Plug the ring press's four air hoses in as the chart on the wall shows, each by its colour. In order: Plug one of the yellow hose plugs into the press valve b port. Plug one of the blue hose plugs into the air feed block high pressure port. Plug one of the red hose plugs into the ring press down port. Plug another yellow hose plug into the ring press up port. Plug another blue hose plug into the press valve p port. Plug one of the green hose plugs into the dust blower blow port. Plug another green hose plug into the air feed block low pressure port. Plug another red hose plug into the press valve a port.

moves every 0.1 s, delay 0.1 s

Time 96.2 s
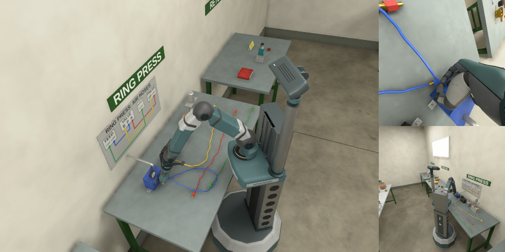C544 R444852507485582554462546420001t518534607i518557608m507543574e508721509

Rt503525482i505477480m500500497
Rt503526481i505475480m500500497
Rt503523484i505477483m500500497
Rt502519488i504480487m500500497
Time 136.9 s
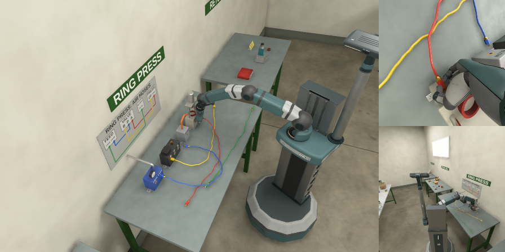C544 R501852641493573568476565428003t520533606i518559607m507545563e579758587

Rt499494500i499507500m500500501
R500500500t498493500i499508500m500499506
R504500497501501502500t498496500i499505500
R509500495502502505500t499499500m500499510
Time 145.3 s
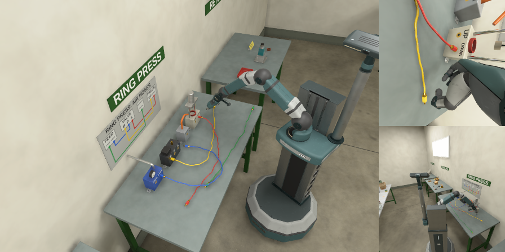C544 R529844663514576563408534480015t518526606i517568608m506543574e597735594

R506520543498521515500
R504518536499517513500
R503514527500512510500
R501507515500507506500
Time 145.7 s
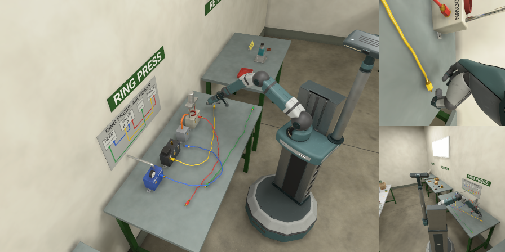C544 R532852680516582555401514508015t518526606i517568608m506543574e598746603

hold
hold
hold
hold
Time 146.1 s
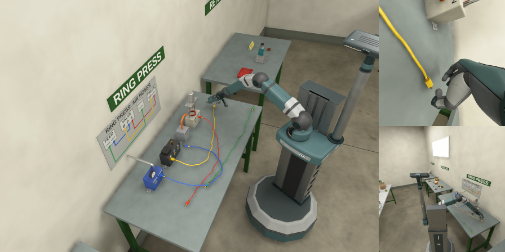C544 R532854683515583554401509514015t518526606i517568608m506543574e598749605

R500509499502499500500
R500518498502498500500
R500521498502498499500
R500517500
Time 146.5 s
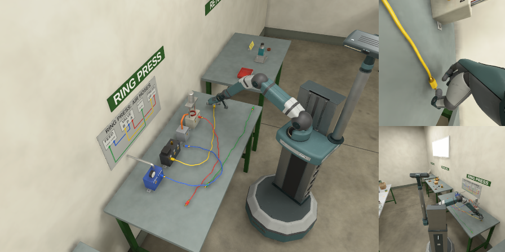C544 R532859683514582556401509513015t518526606i517568608m506543574e597751605

R500514501
R500511502
hold
R500502500
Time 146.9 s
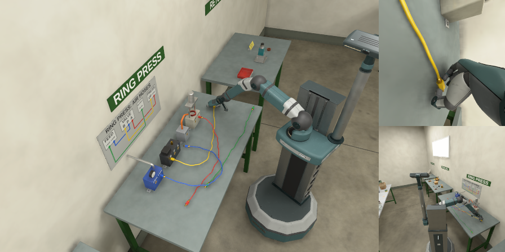C544 R531864684514581557401509512015t518526606i517567607m506543574e596755607

R501502500t500505500i501496501
hold
Ri501495501
Rt500502500i500495500
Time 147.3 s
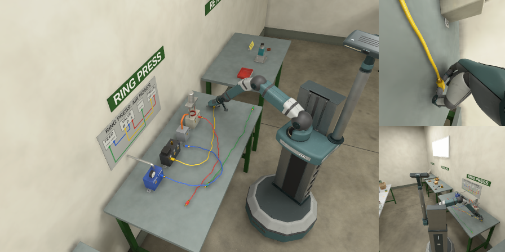C544 R531864684514581557401508512009t518530607i518565608m506543574e596755607

Rt500502500i500495500
Rt500502500i501495500
Rt500502498i501496498
Rt501513493i502487493m500500497
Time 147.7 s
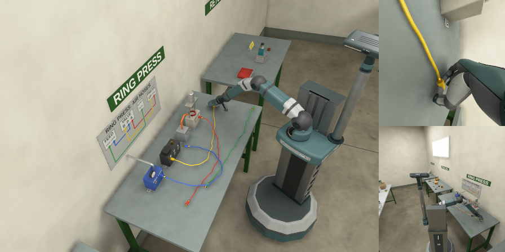C544 R531864684514581557401508512006t518531607i518561608m506543574e596755607

Rt503522486i505480485
R501501500t503525485i505478485m500500497
Rt503525484i505477484m500500497
Rm500500497
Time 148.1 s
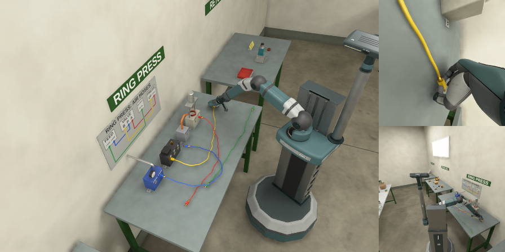C544 R531864684514581557401509512002t518534605i518559606m506543571e596756607

Rm500500497
Ri505476483m500500497
hold
Rm500500497
hold
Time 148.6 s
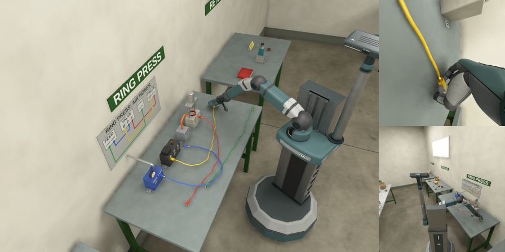C544 R531864684514581557401509512002t519535606i519559607m506543566e596755607

hold
R501491500m500501498
R502480499
R505470492501498498500t502522485i505477483
R511468483501496496500t501519488i504480486m500501498
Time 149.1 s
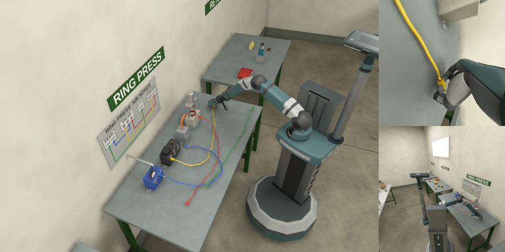C544 R532860683514581557401509512002t519535606i519559608m506544563e597752606

R517470471501493493500t500515491i503483489
R521474462501491491500t500512493i503485491
R522477457501488490500t500515491i503483489
R520478455502486489500t501518489i503481487m500500501
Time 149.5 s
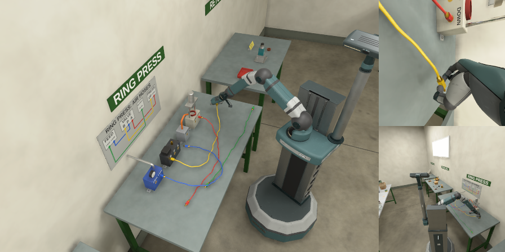C544 R538848673515579560401517503003t519535606i519559608m506545561e601737599

R516480452502483488500t502521487i505479485
R512483450502481487500t502523485i505477483
R506486449503479486500t503524484i505476481
R501489449503476487500
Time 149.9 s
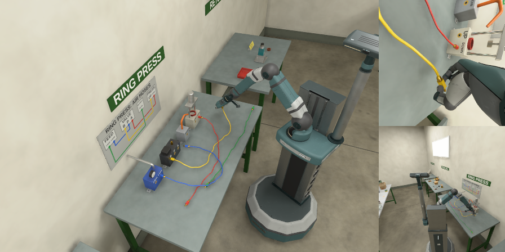C544 R545840654513573567407533482002t519535605i518559607m506545562e606723588

R494493451504475487500i506476482
R487497454504475488500
R476504459503475489500
R466509463503477491500
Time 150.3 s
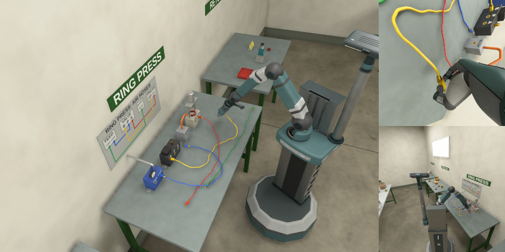C544 R544836635501567574425550455002t519535605i518559607m506545562e608716578

R458515471502480493500
R454518477502484495500
R453520481501486496500
R453519482501486496500
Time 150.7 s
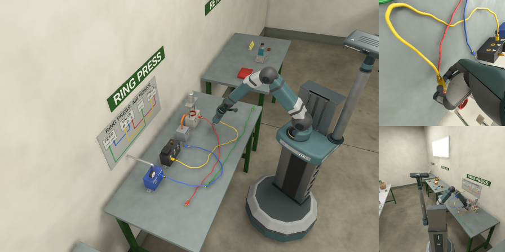C544 R528841623486565575447559439002t519535605i518559607m506545562e599721575

R454519483502487496500
R456518484502488497500
R463515486501491498500
R472511489501493499500
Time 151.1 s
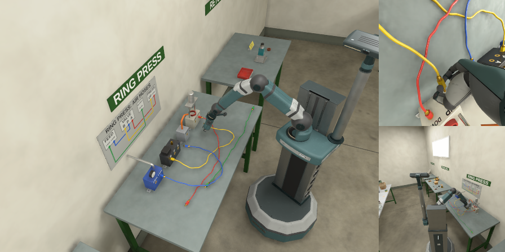C544 R510849616476564573462563432002t519535605i518559607m506545562e587733574

R485506493
R495502497500498500500
Rt501522486i506477483
R500499500500500500500t500519489i505480486m500500499
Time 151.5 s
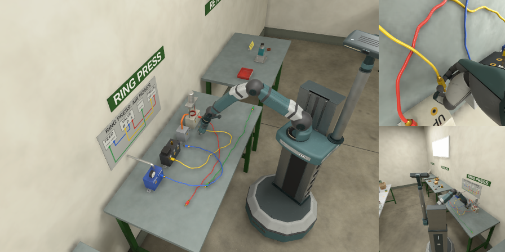C544 R502852612473564572468564430002t520535605i518559607m506545562e583738573

Rt500515492i504483489m500501498
Rt499511495i503486492
Rt499509495i503488492m501500500
Rt499510495m500499501
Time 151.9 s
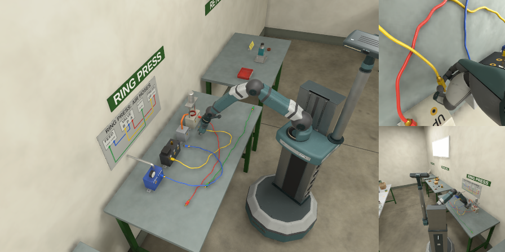C544 R502852612472564572468564430003t519534606i518559608m506546561e583738573

hold
hold
R507498511501500500500
R512497522502501499500
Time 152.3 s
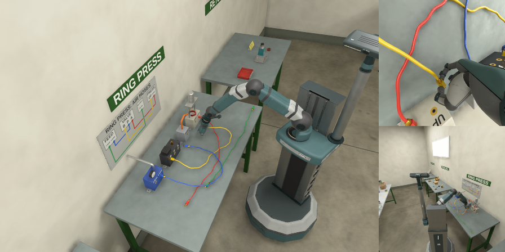C544 R502852612472564572468564430002t516534606i525558607m506545561e583738573

R507498528t503510495i496489493m500500501
R498500527501500499500
R490501520501500499500
R487501513
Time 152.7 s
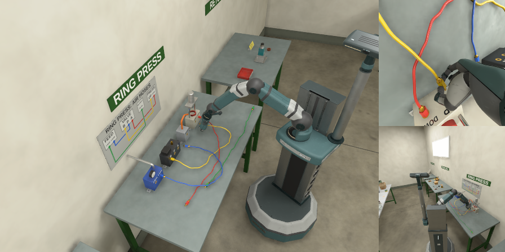C544 R504851622474563573468566432003t517534606i519559607m506545562e584739577

R491501506
hold
hold
hold
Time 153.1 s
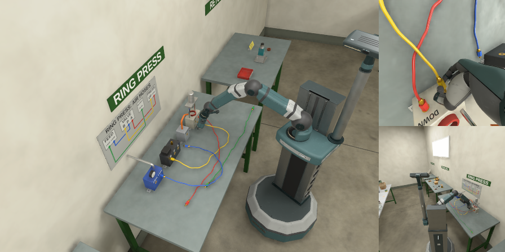C544 R500852626474563574468566432003t518534606i518559607m506545562e582743578

hold
R498500502498502497500
R497500503495504493500
R496501504494505491500
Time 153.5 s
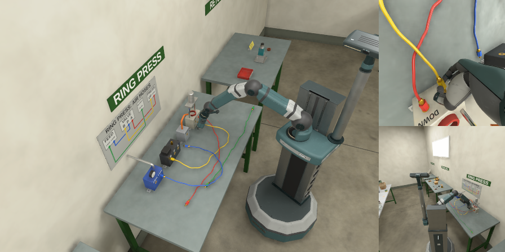C544 R500852626475564573469566432003t518534606i518559607m506545562e582743578

R497501503494504492500
R498500502497503495500
hold
hold
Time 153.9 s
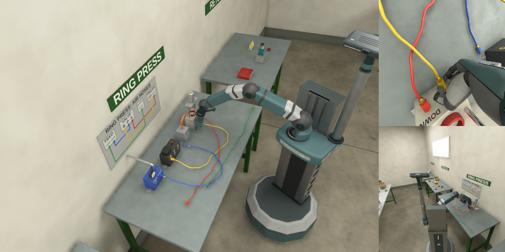C544 R499852627487571569472564429003t518534606i518559607m506545562e579749580

R501500499500500500500
hold
Rt502510495
hold
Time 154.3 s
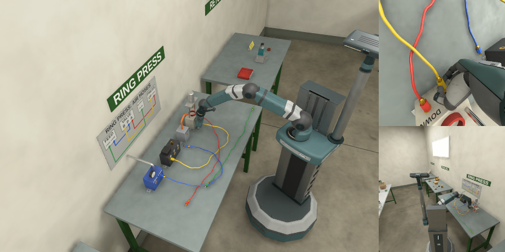C544 R499853627487571569472564429003t518534606i518559607m506545562e579749580

hold
hold
hold
R498500501
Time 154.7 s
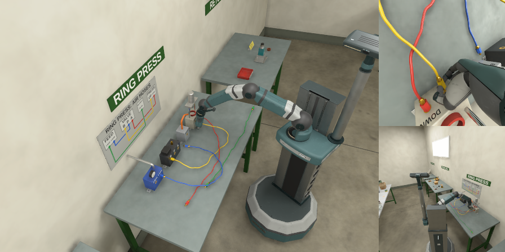C544 R499852627487571569472564429003t519534606i518559607m506545562e579749580

R497500502
R496500502
R496500502
R497500501
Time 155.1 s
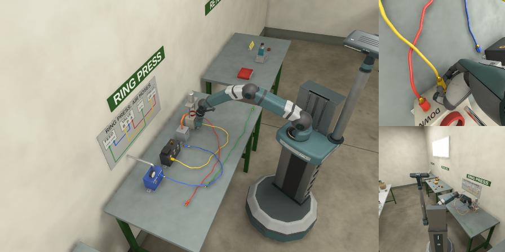C544 R498853627487571569472564429003t519534606i518559607m506545562e579751580

R497500501
R497500501500500499500
R497499501
R498499501500500499500
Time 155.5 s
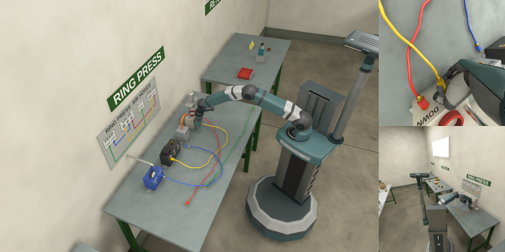C544 R497853628487571569472564429003t519534606i518559607m506545562e578752580

Rt500513494i503486491
Rt500516492i503484489
R499500501500500500500t501519490i504481487
Rt501521488i504479485
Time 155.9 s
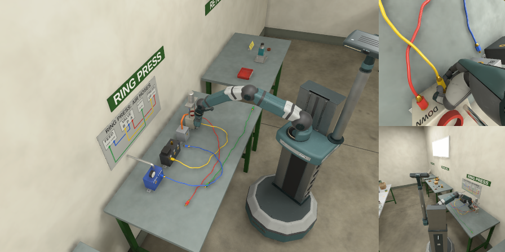C544 R497853628488571569473564428003t520534606i519559607m506545562e578753580

Rt501523486i504477483
Rt501524485i505477482
hold
hold
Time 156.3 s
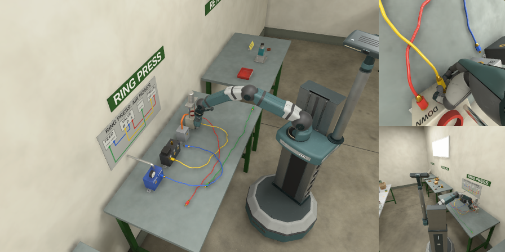C544 R497853628488572569473564428003t520534606i519558607m506545562e578753580

R498499502499500498500
R497498503499499497500
R496498503
R496498503500500499500
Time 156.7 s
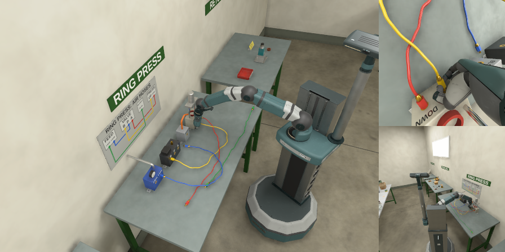C544 R496853628489572568475564428002t520534606i518559607m506545562e577755581

R495498504
R495498504
hold
hold
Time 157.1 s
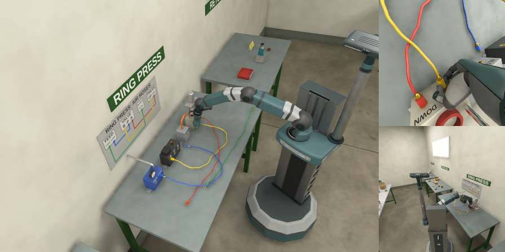C544 R496853628490573568476564427002t520535605i518559607m506545562e577756581

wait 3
R495498503
R494498504
hold
hold
